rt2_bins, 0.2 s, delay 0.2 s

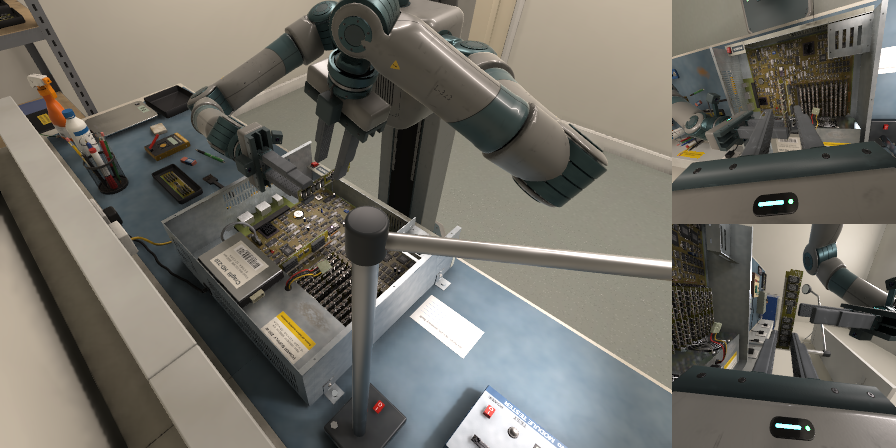R 583 237 244, 0 100 0, 0 0 100, 24. L 532 255 285, 0 -29 -96, 0 96 -29, 38. Camera 891 657 677, -47 -52 -71, -72 70 -3

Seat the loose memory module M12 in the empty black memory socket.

0 128 128 128 128 128 128 255 127 125 129 145 128 128 179
